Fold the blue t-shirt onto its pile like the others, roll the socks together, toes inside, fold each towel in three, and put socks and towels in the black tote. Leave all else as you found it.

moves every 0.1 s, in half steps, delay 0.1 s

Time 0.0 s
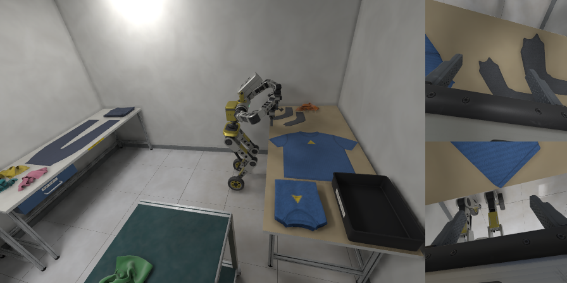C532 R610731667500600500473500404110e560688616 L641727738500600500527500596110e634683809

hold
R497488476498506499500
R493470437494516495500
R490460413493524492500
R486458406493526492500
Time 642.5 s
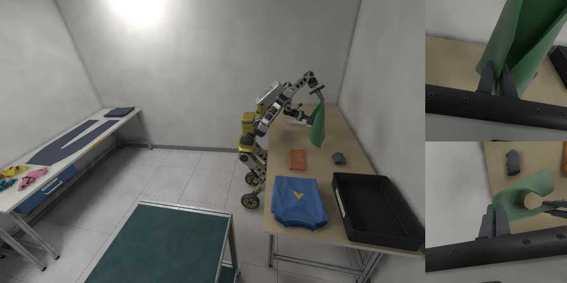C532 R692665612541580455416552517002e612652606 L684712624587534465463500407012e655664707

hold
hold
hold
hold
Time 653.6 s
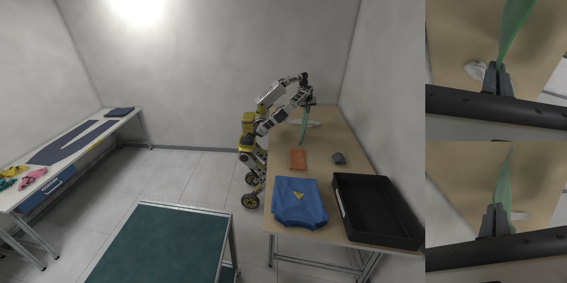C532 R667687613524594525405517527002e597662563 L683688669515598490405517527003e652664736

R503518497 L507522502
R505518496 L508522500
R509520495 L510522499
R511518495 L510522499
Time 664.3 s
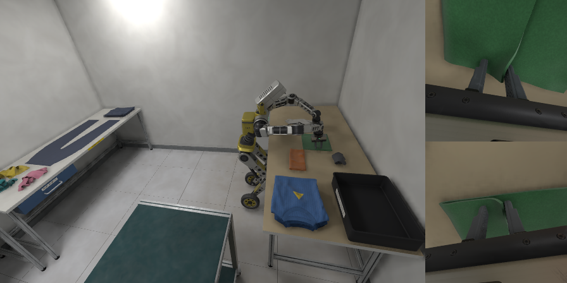C532 R697774606514599499405513527029e631698569 L716774660513599496405513527030e673701722

R489500504500500506500 L485500505501498504500
R489500504500500506500 L485500505501500504500
R489500504499500504500 L485500505502500506500
R489500504499500504500 L485500505502500506500
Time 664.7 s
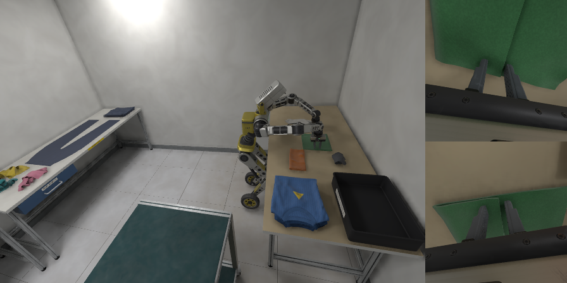C532 R694774607509600499404509527029e632698570 L713774661509600497404509527030e673700723

R489500504500500506500 L485500505504500505500
R487500506500500506500 L485500505504500505500
R489500505500500506500 L485500505502500506500
R492500502 L490500503
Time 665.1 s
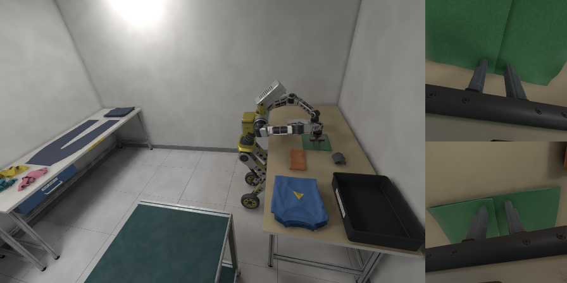C532 R692774608505600499404505527029e632697570 L710774662505600499404505528030e673700724

hold
hold
hold
R487496504501500502506 L485496505501500502506
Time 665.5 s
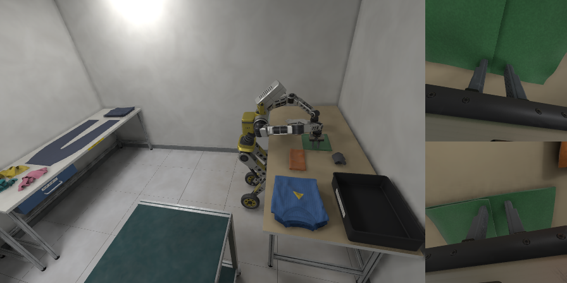C532 R691774608503600499404504527029e632697570 L708774662503600499404504527030e673700724

R470490511501500504500 L469490509501500504500e494480514
R462486514501500504500 L464486511501500504500e495482516
R464488513501500504500 L464488511501500504500e495488518
R468496512 L467496510e495492518
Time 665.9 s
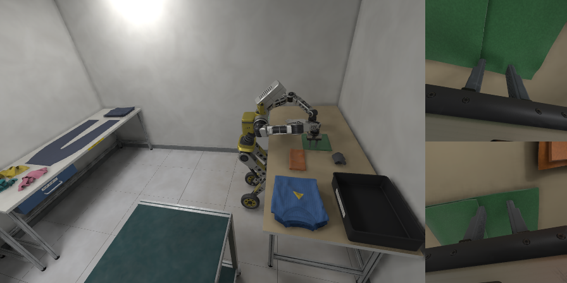C532 R685772610501600499404501527035e630695569 L702772664501600500404501527036e672698727

R470500511 L469500509
R471502509 L469502509
R471502509e492488494 L471500509
R471502509e493486496 L471502509
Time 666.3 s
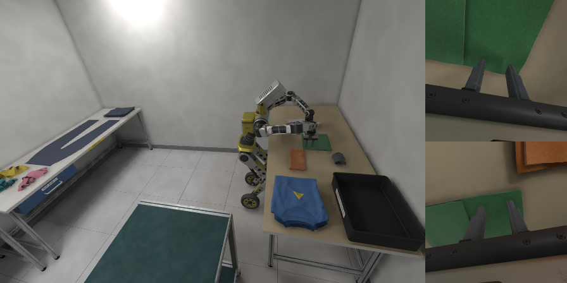C532 R678772612500600499404501527035e628694567 L695772666501600500404501528036e671696731

R474502510 L473502508
R483502505 L483502505
R494500502
hold
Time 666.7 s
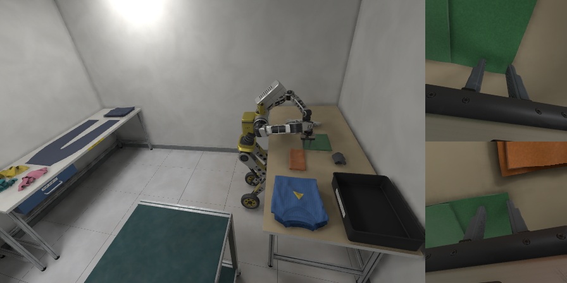C532 R674772614500600499404501527035e627691566 L691772668501600500404501528036e670695733

hold
R498506501 L498506501
R498512501 L498512501
R498514501 L496516501
R499514502 L496514501
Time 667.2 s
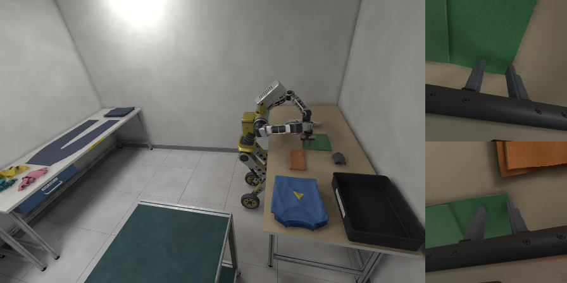C532 R674773614500600499404500527035e627692566 L691773668500600500404500527036e671696733

R497514503 L496514501
R498514501 L498512499
L499508498
R498506501
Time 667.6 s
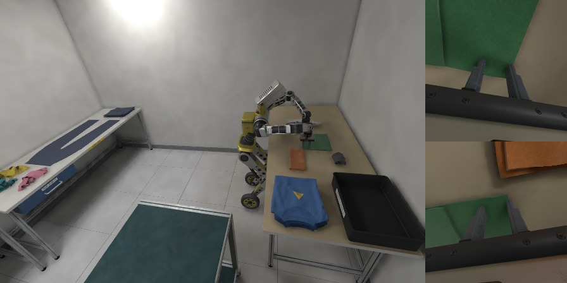C532 R673776614500600499404501527035e628693566 L690776668500600500404501527036e671697733

L500506500
R498506501501500502500
hold
R500506500501500502490 L500506500501500502490
R500506500501500502490 L500506500501500502490
R498506501501500502490 L500506500500500500490
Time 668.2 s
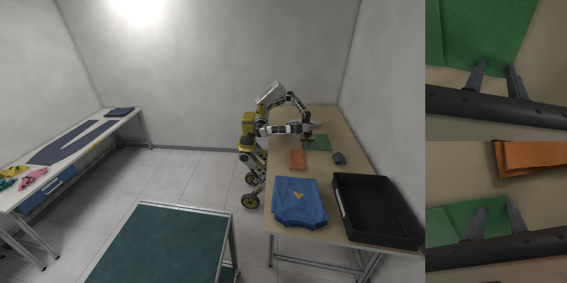C532 R673776614500600500404501527030e628693566 L690776668500600500404500527036e671697733

R498506499500500500490 L498506501500500500490
R498506499500500500490 L500506500501500502490
R499506498501500502492 L500506500501500502491
R499506498501500502494 L498506501500500500491
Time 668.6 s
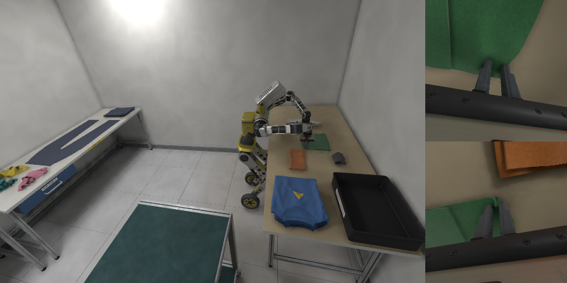C532 R673776614501600500404501527012e627693566 L690776668500600500404500527017e671697733

L499506502500500500494
L501506502501500502494
L501506502
hold
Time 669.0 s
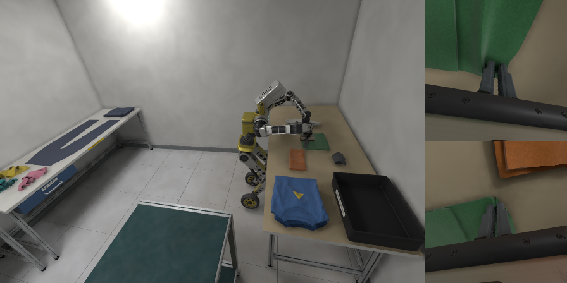C532 R673776614501600500404500527004e627693566 L690776667500600500404500527008e671697733

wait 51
R499504498 L501502502
R499500498 L501498502
R500498500 L501496502
R500496500 L500494500
R500494500 L500492500
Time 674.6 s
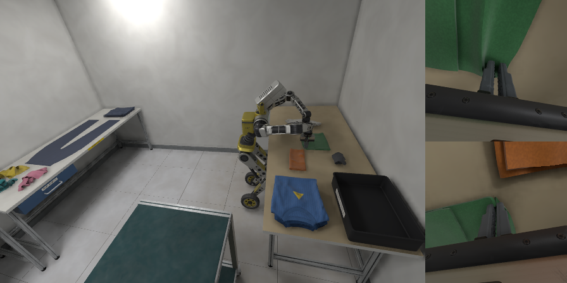C532 R673776614500600500404500527004e627693565 L690775668500600500404500527008e671697733

R499492498 L500490500
hold
hold
hold
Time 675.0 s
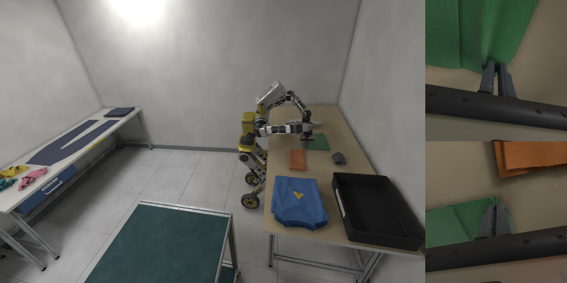C532 R673774614500600500404500527004e627693565 L690774668500600500404500528008e671696733

hold
R502492499 L500494500
R504486499 L502486501
R506482498 L502482501
R506482498 L502484499
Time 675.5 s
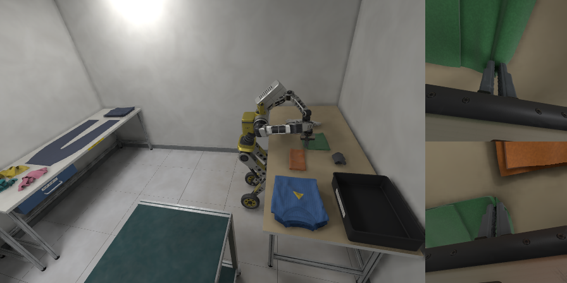C532 R674772614500600500404500527004e627692565 L690772668500600500404500527008e670695734

R506480498 L502484499
R508480498 L504482499
R511482496 L508482500
R513482496 L512482498
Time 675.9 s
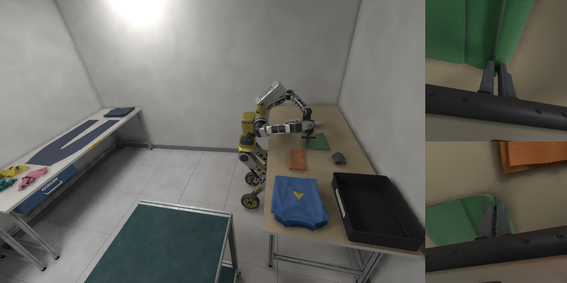C532 R675768614500600500404500527004e626691565 L691768668500600500404500527008e670694734

R517482495 L513482496
R517482495 L513482496
R517482495 L515482495
R518482497 L515482495
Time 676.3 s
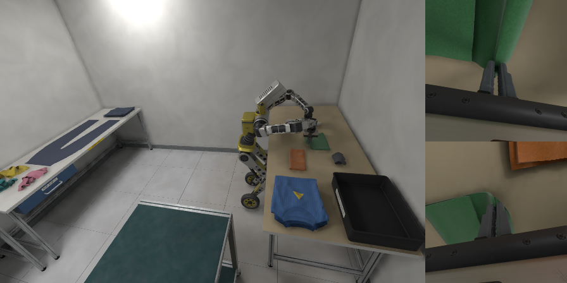C532 R679764613500600500404500527004e627690566 L694764667500600500404500527008e670693733

R519484494 L517484495
R523488493 L522488495
R525492492 L524492495
R525492492 L523492493
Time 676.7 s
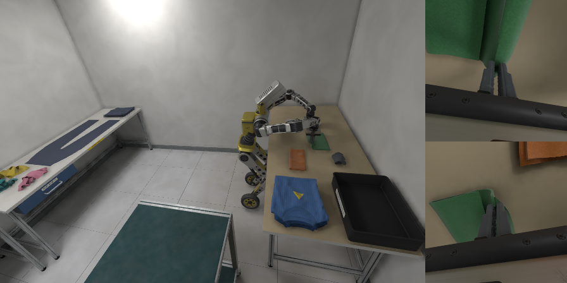C532 R683761612500600500404500527004e628690568 L698761666500600500404500527008e670692731

R525492492 L523492493
R525492492 L523492493
R525498492 L524498495e501496483
R525504492 L524504495
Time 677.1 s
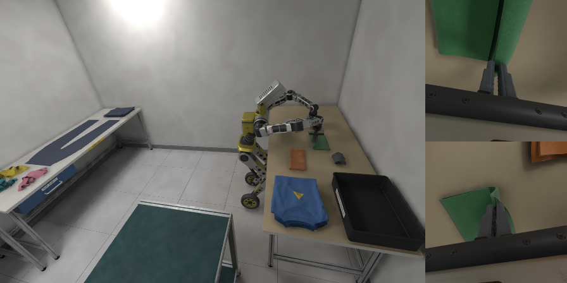C532 R689759610500600500404500527004e630691570 L703759664500600500404500527008e671693728

R523508493 L523508493
R523508493 L522510495
R525508492 L524508495
R523508493 L523508493
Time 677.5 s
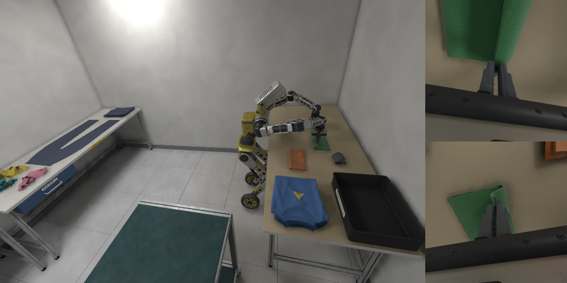C532 R694761608500600500404500527004e632693572 L708761663500600500404500527008e672694725

R519512494 L519510494
R515514495 L515512495
R513516496 L514516498
R513516496 L512518498
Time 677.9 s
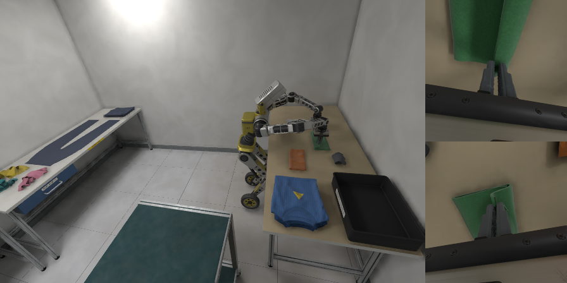C532 R698763607500600500404500527004e634696575 L712763662500600500404500527008e672696721

R513516496 L513516496
R513514494 L513514496
R510514497e505502511 L510514497
R506512498e505498509 L506512500
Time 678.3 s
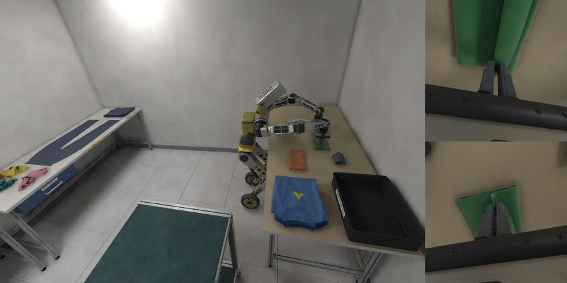C532 R701767606500600500404500527004e636699577 L714767661500600500404500527008e673698719

R506510498e503506503 L506512500
R504512499 L506512498
R504514499 L504514499
R504512499 L504512499
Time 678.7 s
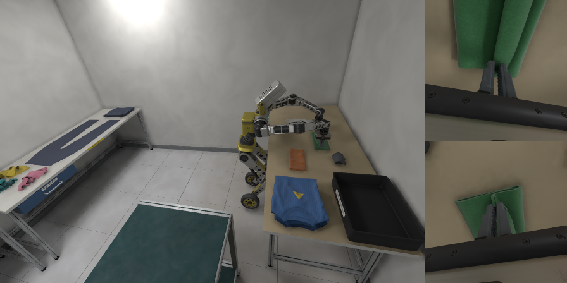C532 R702769606500600500404500527004e637700578 L716769661500600500404500528008e674700718

hold
hold
hold
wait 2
R500502500500500500540 L501500502500500500540
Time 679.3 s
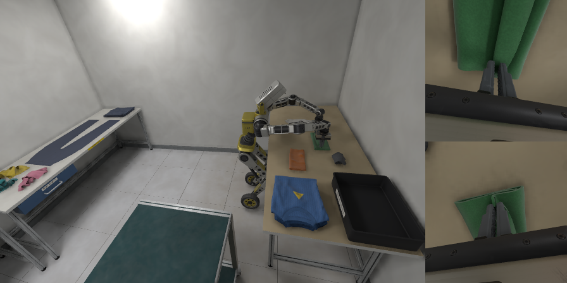C532 R702770606500600500404500527004e637701578 L716771661500600500404500528008e674701717

R500500500500500500540 L501500502500500500540
R500500500500500500537 L500500500500500500540
hold
hold
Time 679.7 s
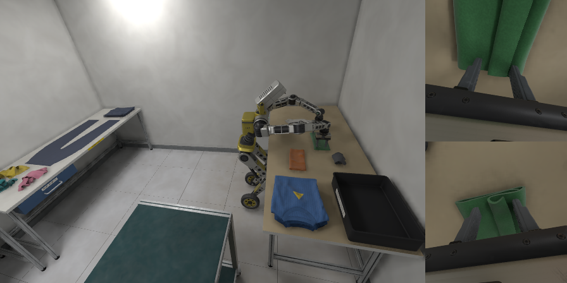C532 R702770606500600500404500527056e637701578 L716771661500600500404500527056e674701717

hold
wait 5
L502498499
hold
hold
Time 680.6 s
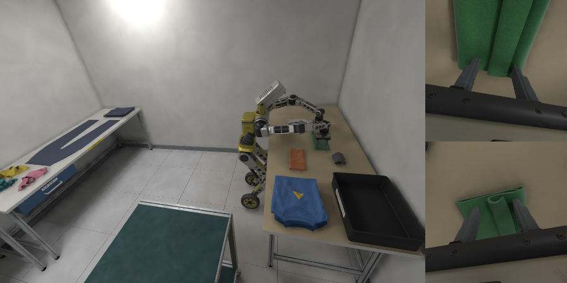C532 R702770606500600500404500527056e637701578 L716770661500600500404500527056e674701717

hold
R502502499499500496500 L501504498499500496500
R504504499498500494500 L503506497498500494500
R506506498498500494500 L504506499498500494500
R506506500498500494500 L506506498498500494500
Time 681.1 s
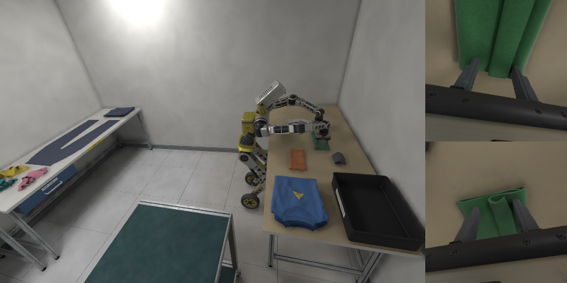C532 R702771606502600499404502527056e637700578 L717771660502600499404502527056e674701718

R510504497498500492500 L510504497498500492500
R515500495497500490500 L515500495497500490500
R517500495497500490500 L517498495497500490500
R517500495498500492500 L517500495497500490500
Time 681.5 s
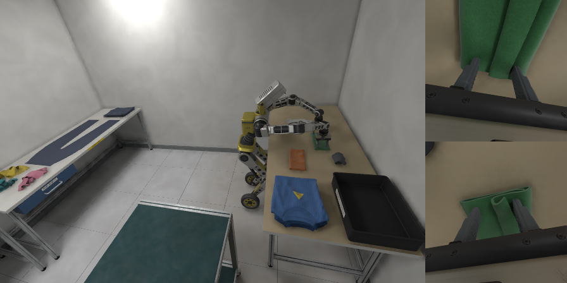C532 R705772606508600498404508527056e637700577 L719772660508600498404508527056e674701718

R517500495498500492500 L517500495498500492500
R517500495498500494500 L517500495498500494500
R517500495499500496500 L517500495499500496500
R517500495499500496500 L517500495499500496500
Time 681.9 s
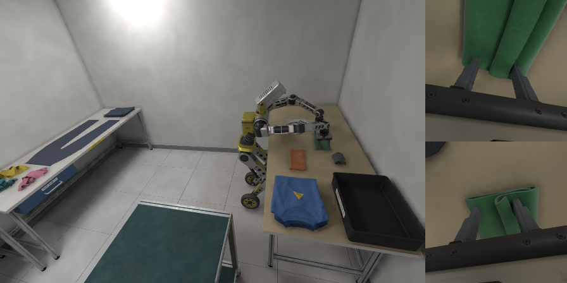C532 R708771604513599496405514527056e637700578 L722772659513599496405514527056e674701718

R516500497498500494500 L517500495499500496500
R515498495498500494500 L515500495498500494500
R517498495499500496500 L515500495498500494500
R517500495499500496500 L517500495499500496500
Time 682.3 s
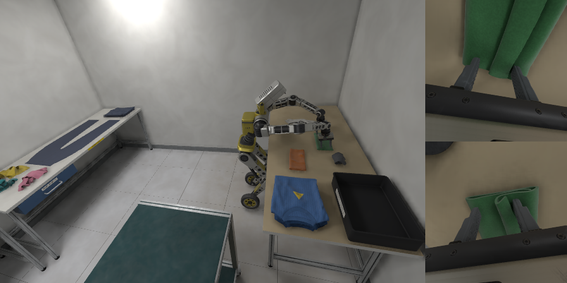C532 R712771604517599495405517527056e638701579 L726771658516599495405517527056e674702716

R516500497499500496500 L517500495499500496500
R515500495499500496500 L515498495499500496500
R515498495499500496500 L515498495499500496500
R517498495499500496500 L517498495
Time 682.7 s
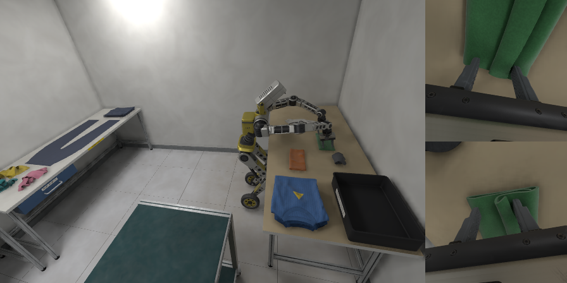C532 R715771603519598494406520527056e639702581 L729771657519598494406520527056e674703714

R517498495499500496500 L517500495499500496500
R515500495 L515500495
R510500499499500498500 L510500497
hold
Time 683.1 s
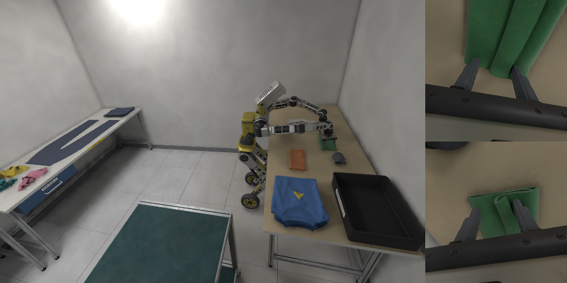C532 R719771601521598494406522527056e640704583 L733771656521598494406522527056e674704712

L501500502
hold
hold
hold
R498492501 L496494499
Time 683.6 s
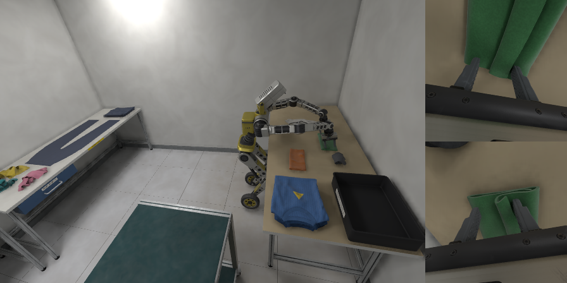C532 R719771602522597494406523527056e640704584 L733771656521598494406522527056e674704712

R494486502501500502500 L494486500
R492482502 L492482500501500502500
R491484505501500504500 L492482500501500504500
R488484508501500504500 L487484498501500504500
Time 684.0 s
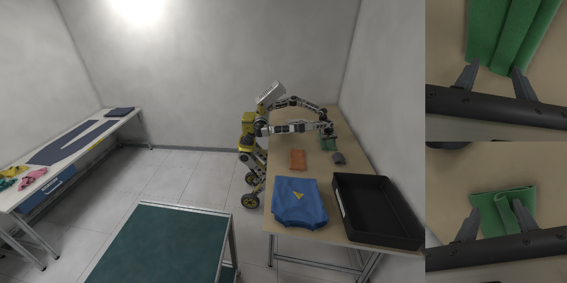C532 R718768602521598494406522527056e639702583 L732768656520598494406521527056e674703712

R482486510502500506500 L480488498502500506500
R478488511502500508500 L477488501502500508500
R480490510502500508500 L479488500502500506500
R487494506 L487492500501500504500
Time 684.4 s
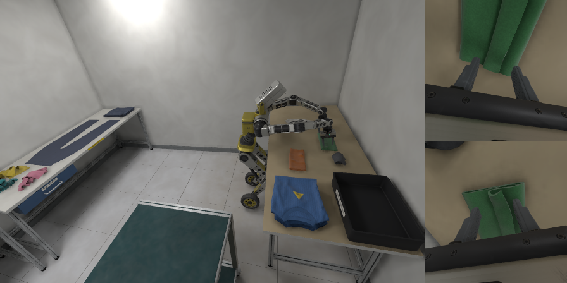C532 R714765604516599495405517527056e639700582 L728765656516599495405517527056e674701713

hold
hold
hold
R494502502501500502460 L494502500501500502460
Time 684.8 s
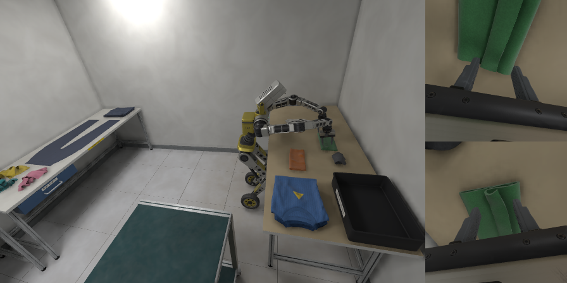C532 R713764605515599495405516527056e638699582 L727765655515599496405516527056e673700713

R491504505501500504460 L489504499502500506460
R489504505502500506465 L487504500502500506460
R488504508502500506500 L487504498502500506483
R488504508502500506500 L487504500502500506500
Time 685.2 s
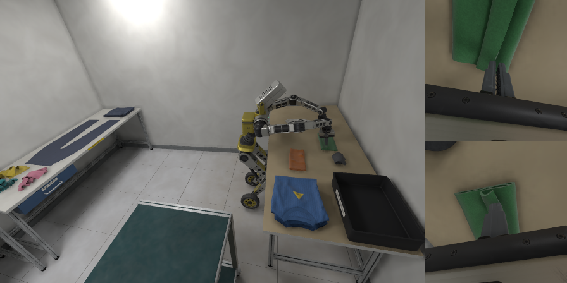C532 R711765605512599496405512527000e638699581 L725765655512599497405512527000e673700713

R487504506502500506500 L487506500502500506500
R487504506502500506500 L487506500502500506500
R487504506502500506500 L487504500502500506500
L491502499
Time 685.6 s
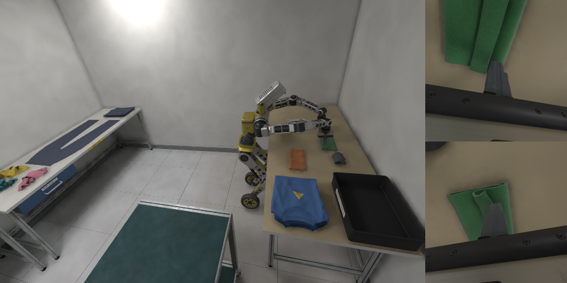C532 R709766607508600498404508527000e638700581 L722766655508600498404508527000e674701712

R497502503
hold
hold
R501508502 L501508502
R500518500 L500518500
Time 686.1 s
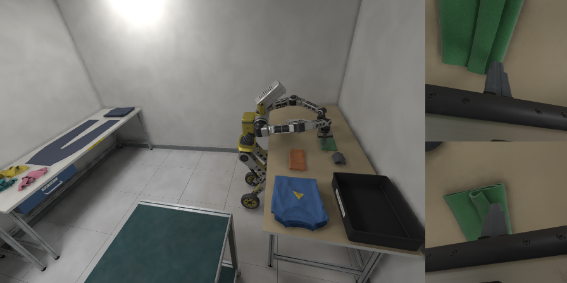C532 R708766607507600498404507527000e638700581 L721767655507600498404507527000e674701713

R500524500 L500524500
R500522500 L500522500
R500516500 L500516500
R502512499 L500512500
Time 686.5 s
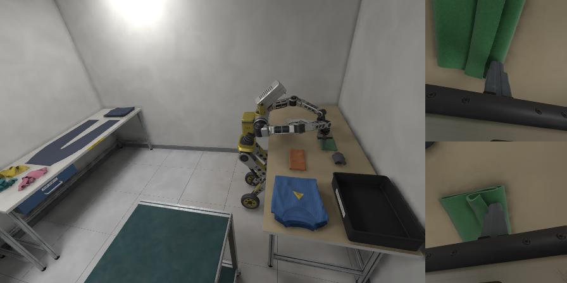C532 R708771607507600498404507527000e639702581 L721771655507600498404507527000e674703712

R502510499 L500510500
R500510500 L500510500
R500510500 L500510500
R500510500 L500510500
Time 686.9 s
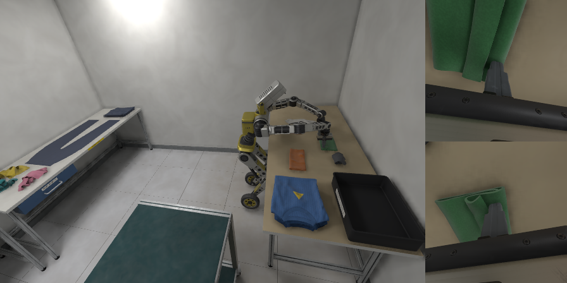C532 R708773607507600498404507527000e639703581 L721773655507600498404507527000e674704712

L500508500
hold
hold
R496504501 L494504502502500499500
R492504502499500498500 L490504503501500498500
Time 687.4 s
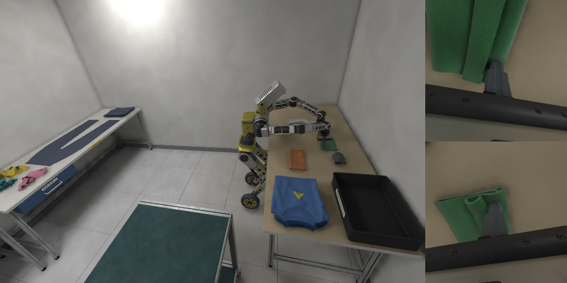C532 R708774607507600498404507527000e639704581 L721774655507600497404507527000e674705712

R490502503 L489502504
R490504503499500498500e493486492 L489502504501500498500e497488509
R490504503499500498500 L490504503501500498500e498488507
R489502504499500496500 L489502505499500496500
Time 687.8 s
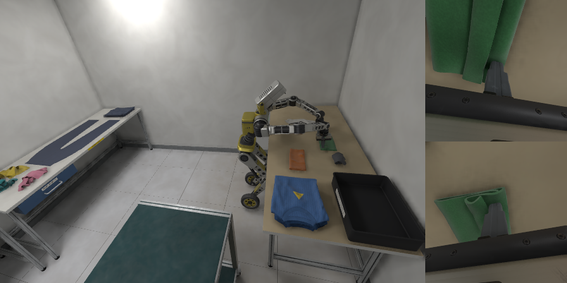C532 R707774608509600497404509527000e638702580 L719774655509600497404509527000e674703715

R485504505498500494500 L485502507498500494500
R478504505498500492500 L480502508500500494500
R475504506498500492500 L477502507500500492500
R475504506498500492500 L477502507498500492500
